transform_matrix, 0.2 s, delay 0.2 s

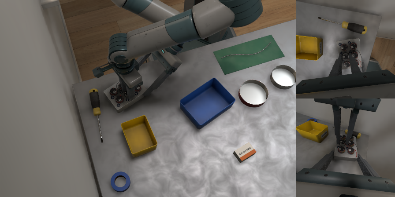R 627 39 824, 72 -33 -62, -41 -91 0, 93. L 687 33 850, 0 0 -100, -40 -92 0, 27. Camera 1130 403 1913, -38 -25 -89, -51 86 -2
right matrix: 0.562 -0.414 0.716 0.627 -0.256 -0.910 -0.325 0.039 0.786 0.000 -0.618 0.824; gripper: 0.093
left matrix: 0.918 -0.397 0.000 0.687 -0.397 -0.918 0.004 0.033 -0.001 -0.003 -1.000 0.850; gripper: 0.027

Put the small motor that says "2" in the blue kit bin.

right matrix: 0.563 -0.415 0.715 0.626 -0.255 -0.910 -0.327 0.039 0.786 0.002 -0.618 0.824; gripper: 0.083
left matrix: 0.918 -0.397 0.002 0.688 -0.397 -0.918 0.003 0.033 0.000 -0.003 -1.000 0.845
